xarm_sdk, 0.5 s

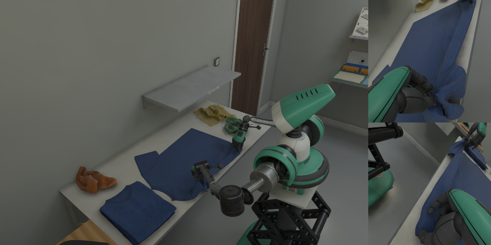R 435 -212 16, 0 0 -100, -8 100 0, 22, tips 15 21 124, 15 72 125, 6 44 74, -10 40 66, -22 39 60. L 429 258 81, -1 0 -100, -71 71 0, 0, tips 16 -43 125, 22 -58 126, 5 -55 126, -12 -49 122, -27 -83 110. Base. Camera -223 1165 1170, 55 -65 -53, -77 -64 -2
right.set_servo_cartesian([434.6, -212.0, 15.5, -179.8, 0.0, -175.3])
right.set_gripper_position(193)
right.move_thumb(14.9, 21.1, 124.1)
right.move_index(15.4, 72.2, 125.1)
right.move_middle(6.2, 43.7, 74.3)
right.move_ring(-10.1, 40.3, 65.9)
right.move_little(-21.6, 39.1, 59.6)
left.set_servo_cartesian([429.1, 258.0, 80.8, 179.8, -0.2, -134.9])
left.set_gripper_position(0)
left.move_thumb(15.6, -43.1, 125.2)
left.move_index(21.7, -57.7, 125.9)
left.move_middle(4.7, -55.4, 126.3)
left.move_ring(-12.2, -49.0, 122.0)
left.move_little(-27.3, -83.1, 109.7)
base.move(0.0, 0.0, 0.0)

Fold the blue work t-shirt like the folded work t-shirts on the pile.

right.set_servo_cartesian([434.0, -209.4, 14.2, -179.8, -0.1, -175.3])
right.set_gripper_position(107)
right.move_thumb(15.0, 27.2, 124.1)
right.move_index(15.0, 65.5, 125.2)
right.move_middle(6.2, 43.3, 74.3)
right.move_ring(-10.5, 40.5, 66.4)
right.move_little(-21.2, 38.8, 59.9)
left.set_servo_cartesian([429.1, 258.0, 80.7, 179.7, -0.2, -134.9])
left.move_thumb(21.4, -88.4, 96.5)
left.move_index(19.8, -32.3, 113.6)
left.move_middle(5.3, -40.2, 118.1)
base.move(-0.1, 0.0, 0.0)
